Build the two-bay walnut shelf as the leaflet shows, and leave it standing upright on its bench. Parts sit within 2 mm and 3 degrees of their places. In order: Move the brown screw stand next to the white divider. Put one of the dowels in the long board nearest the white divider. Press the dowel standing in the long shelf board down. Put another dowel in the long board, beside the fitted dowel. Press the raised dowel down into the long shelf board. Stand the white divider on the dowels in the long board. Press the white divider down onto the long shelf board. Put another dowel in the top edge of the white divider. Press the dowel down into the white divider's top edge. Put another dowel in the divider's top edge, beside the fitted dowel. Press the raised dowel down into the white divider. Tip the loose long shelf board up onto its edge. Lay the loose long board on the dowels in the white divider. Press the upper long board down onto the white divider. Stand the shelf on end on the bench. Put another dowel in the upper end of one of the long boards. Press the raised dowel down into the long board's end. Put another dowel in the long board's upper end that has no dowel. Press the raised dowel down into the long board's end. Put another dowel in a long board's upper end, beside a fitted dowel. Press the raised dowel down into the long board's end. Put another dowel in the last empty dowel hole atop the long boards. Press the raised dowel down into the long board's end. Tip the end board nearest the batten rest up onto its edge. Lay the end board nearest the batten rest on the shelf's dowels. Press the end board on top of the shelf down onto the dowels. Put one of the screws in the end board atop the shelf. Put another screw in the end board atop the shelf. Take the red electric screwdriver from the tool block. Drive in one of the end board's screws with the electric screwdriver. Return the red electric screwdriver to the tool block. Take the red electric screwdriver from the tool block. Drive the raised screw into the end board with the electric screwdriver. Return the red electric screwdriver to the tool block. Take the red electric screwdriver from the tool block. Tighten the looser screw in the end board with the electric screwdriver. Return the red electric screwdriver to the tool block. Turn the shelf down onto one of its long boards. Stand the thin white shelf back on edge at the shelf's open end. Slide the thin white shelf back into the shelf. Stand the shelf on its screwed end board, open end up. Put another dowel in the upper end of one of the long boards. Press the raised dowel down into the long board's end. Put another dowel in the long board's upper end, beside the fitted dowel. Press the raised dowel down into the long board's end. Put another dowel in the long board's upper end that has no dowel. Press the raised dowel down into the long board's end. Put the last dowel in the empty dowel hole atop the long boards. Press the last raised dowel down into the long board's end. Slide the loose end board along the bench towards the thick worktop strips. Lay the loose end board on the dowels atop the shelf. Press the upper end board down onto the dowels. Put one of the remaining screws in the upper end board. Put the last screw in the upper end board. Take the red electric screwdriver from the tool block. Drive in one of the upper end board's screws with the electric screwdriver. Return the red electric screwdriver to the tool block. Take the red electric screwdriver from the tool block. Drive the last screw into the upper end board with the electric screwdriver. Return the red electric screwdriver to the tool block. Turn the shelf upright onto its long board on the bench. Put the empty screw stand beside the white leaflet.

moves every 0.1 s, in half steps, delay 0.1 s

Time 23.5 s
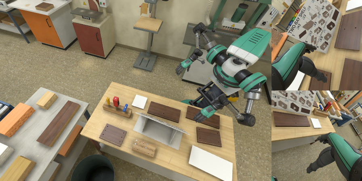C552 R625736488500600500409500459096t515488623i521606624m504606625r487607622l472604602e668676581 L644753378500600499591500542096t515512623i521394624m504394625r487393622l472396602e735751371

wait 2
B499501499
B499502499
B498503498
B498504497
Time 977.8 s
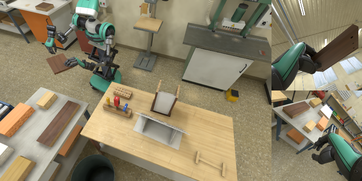C552 R309722533498600496477496403016t515531625i524562626m506562625r490540566l479539559e297736611 L373692456424495436501600492009t515467624i521443625m504443625r488445621l473446608e437760551

B500536522
B500541526
L504498503 B500546530
B501551533
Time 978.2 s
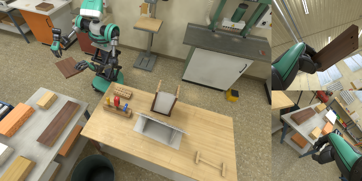C552 R331722519498600496484496401016t515531625i524562626m506562625r490540566l479539559e313736595 L400693446428496430502600492009t515467624i521443625m504443625r488445621l473446608e458760545

B501555536
B500559538
B500562539
R503496504500500500500 B500564541
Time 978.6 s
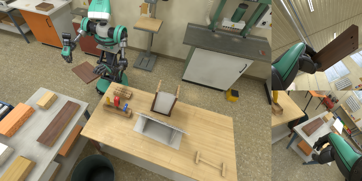C552 R364723500499600496495496400016t515531625i524562626m506562625r490540566l479539559e340736574 L441693435436496423503600492009t515467624i521443625m504443625r488445621l473446608e489760540

B500565542
B500566542
B500566542
B500566542
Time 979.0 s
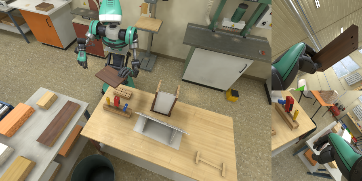C552 R406722483499600496507496400016t515531625i524562626m506562625r490540566l479539559e372736553 L490693428446496416503600492009t515467624i521443625m504443625r488445621l473446608e525760538

B500564541
B500561540
B500558538
B501555535
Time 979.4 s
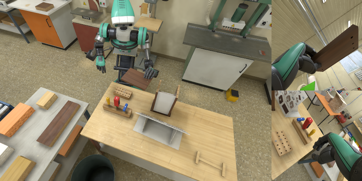C552 R448722472499600496519497402016t515531625i524562626m506562625r490540566l479539559e405736537 L538693428457495410504600493009t515467624i521443625m504443625r488445621l473446608e558760541

B501551532
B500546530
B500541527
B501535523
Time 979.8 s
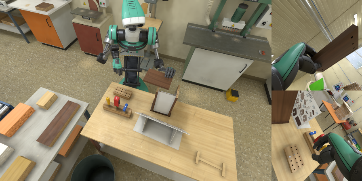C552 R481722466500600496528497404016t515531625i524562626m506562625r490540566l479539559e431736528 L576693431465496406505600493009t515467624i521443625m504443625r488445621l473446608e583760545

B501529518
B500522514
B500516510
B501509506
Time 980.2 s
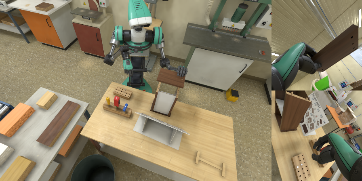C552 R500722465500600496533497406016t515531625i524562626m506562625r490540566l479539559e445736525 L596693434470495405505600494009t515467624i521443625m504443625r488445621l473446608e596760548

hold
hold
hold
hold
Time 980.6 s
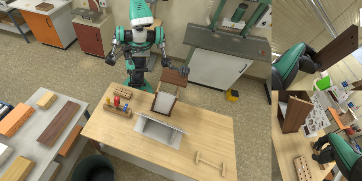C552 R501722465500600496534496406016t515531625i524562626m506562625r490540566l479539559e446736524 L597693435471496404505600494009t515467624i521443625m504443625r488445621l473446608e597760548

hold
hold
R500500500
Lt502452472i498527486l502505498
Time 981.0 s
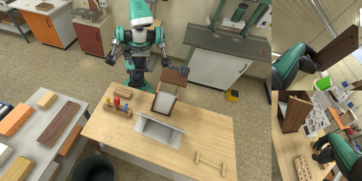C552 R502722465500600496534496406016t515531625i524562626m506562625r490540566l479539559e446736524 L598693435471495404505600494009t515467624i521443625m504443625r488445621l473446608e597760548

hold
hold
hold
Rt512505500i501509501m500504502r500500501
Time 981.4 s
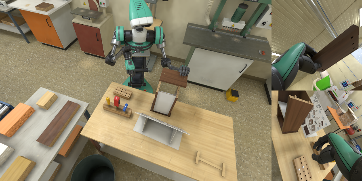C552 R501722465500600496534496406016t515531625i524562626m506562625r490540566l479539559e446736524 L597693435471495404505600494010t515468624i521443625m504443625r488445621l473446608e597760548

Rt536521492i503538499m500524506r500499512l500499504
Rt548538478i503560488m500555501r497522546l498505525
Rt537551463i501563476m498577481r493572550l489537544
Rt507554456i500543474m498560475r493603516l485575527
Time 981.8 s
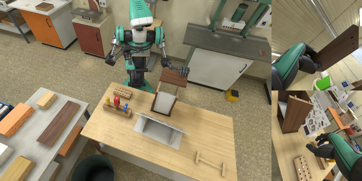C552 R501722465500600496534496406037t565566605i527620616m506617627r487561613l478545587e446736524 L597693435471495404505600494010t515468624i521443625m504443625r488445621l473446608e597760548

Rt492538468i500521483m498531480r495582486l484577499
Rt493517484i500507493l487547481
Rt498500500i497493507m499496504r500507493
Rt499485511i491465524m499459519r501481513l499498502
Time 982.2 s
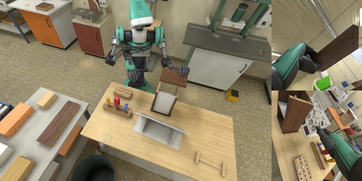C552 R501722465500600496534496406026t561602574i526639601m504647608r482643600l461621586e446736524 L597693435471495404505600494010t515468624i521443625m504443625r488445621l473446608e597760548

Rt489472515i490433528m500414504r504434518l504463518
Rt477461510i494423516m502408467r507405486l513426503
Rt466457496i499442502m503441449r506423453l516427471
Rt475469493r504465450l509456459
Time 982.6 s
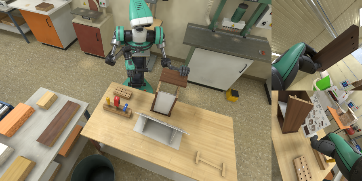C552 R501722465500600496534496406000t538563587i516559627m506546588r489546593l472549591e446736524 L597693435471495404505600494010t515468624i521443625m504443625r488445621l473446608e597760548

Rt486484494i501489497l505489473
Rt493494497i500497499m500500496r500500492l503499492 Lt502452471
R502498500t497499498i500498499l501500495 L498500500
R515486492501500496500t498498499i500498500l501501496 L491520493500500500500
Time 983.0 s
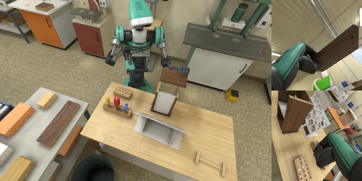C552 R502722465500600496534496406000t522546581i517549625m506544574r490540566l477538563e446736524 L597693435471495404505600494010t515468624i521443625m504443625r488445621l473446608e596760548

R533470480501500492500i500499500 L482540483502502498500
R553454469502498488500t499499500e536456474 L477552479
R568444461502498484500e528432471 L479548479502502500500
R574436457500500482500e520416472 L485530488502502500500e494502501
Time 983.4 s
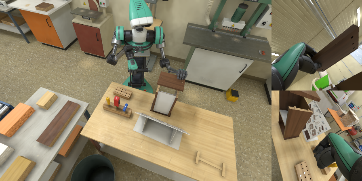C552 R512714458508600498534495406000t521544581i517548625m506544574r490540566l478539560e452727519 L593703431470497405507600495010t515468624i521443625m504443625r488445621l473446608e591762548

R574434457500500482500e519410478 L494508497e508500503
R574436457501498480500e522410483 Le506500501
R574436457501500480500e536416491
R573436455501500480500e557428495
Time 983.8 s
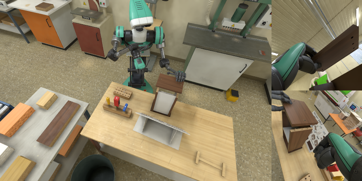C552 R528701449521598500534493406000t521544581i517548625m506544574r490540566l478539560e458707515 L592704430469498405507600496010t515468624i521443625m504443625r488445621l473446608e592761548

R572436457501500480500e572436502
R561448464498500484500e562446506
R546460474498500488500e541452509
R522478487
